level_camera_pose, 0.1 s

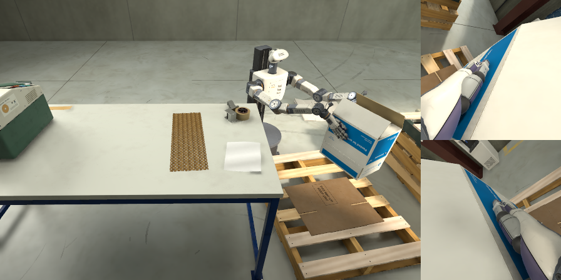R 945 1022 1519, 97 22 8, -4 45 -89, 29, tips 50 105 74, 27 145 95, 5 154 102, -17 145 98, -40 125 83. L 1056 1022 1579, -60 23 -77, -76 -45 47, 28, tips 51 -105 74, 26 -143 97, 4 -153 102, -18 -145 97, -40 -123 85. Base. Camera 1892, 0 60 80, 100 0 0
R736755630597522508496545411029t500500500i500500500m500500500r500500500l500500500 L764755645440523423424455547028t500500500i500500500m500500500r500500500l500500500 B500500500

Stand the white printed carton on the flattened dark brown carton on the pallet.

R738760632597521511500545411027t501500501i499502495m501493507r501496503 L762760644437521425426455550013t500500501i500505506m501506507r500503504
